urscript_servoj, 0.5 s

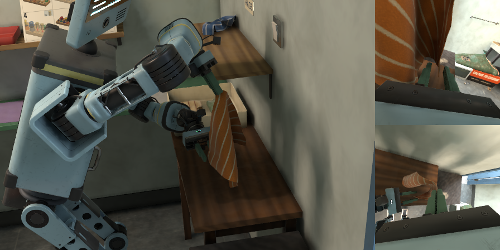R joints 146 25 -98 109 -91 104 54, 489 -145 372, 43 -37 -82, 29 -81 51, 2. L joints 59 18 -58 102 -108 32 -33, 454 -127 132, 19 -95 -23, -98 -19 -1, 30. Torso joints 433. Base. Camera 252 -1578 994, 8 89 -45, 99 -13 -8
servoj([2.5399, 0.4425, -1.7162, 1.9043, -1.5874, 1.8164, 0.9353]) # right
rq_move(251) # right
servoj([1.0221, 0.3153, -1.0206, 1.7741, -1.8808, 0.5546, -0.5795]) # left
rq_move(186) # left
set_torso([0.433])
set_base([0.000, 0.000, 0.0000])

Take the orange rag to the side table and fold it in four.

rq_move(253) # right
servoj([1.0202, 0.3075, -1.0221, 1.7627, -1.8686, 0.5448, -0.5956]) # left
rq_move(225) # left
